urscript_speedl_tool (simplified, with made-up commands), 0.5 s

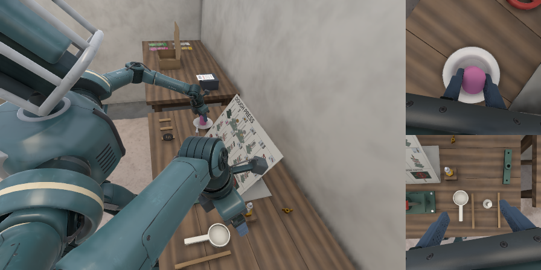R 85 424 216, 35 94 6, 42 -9 -90, 92. L 41 701 929, 27 94 21, 61 0 -79, 35. Base. Camera 749, 4 67 74, 100 -5 0

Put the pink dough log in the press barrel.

right: speedl(in_tool([0.000, 0.000, 0.000, 0.00, 0.00, 0.00]), a=5)
right: rq_move(43)
left: speedl(in_tool([0.017, -0.001, -0.146, -0.04, -0.01, 0.12]), a=5)
left: rq_move(175)
set_base([0.000, 0.000, 0.000])
